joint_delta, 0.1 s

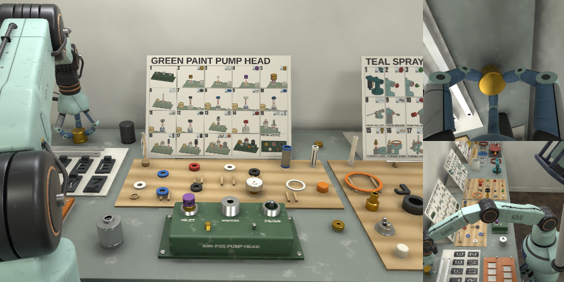R joints -17 57 52 -3 55 57, 663 202 19, 14 4 -99, 76 -64 8, 39, tips 0 -30 133, 23 13 131, -23 13 132. Torso joints 280. Base. Camera -334 -246 501, 89 3 -45, 3 -100 0

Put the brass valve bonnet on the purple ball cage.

R500501499498500502485t500507497i487493494m513493493 B500500500
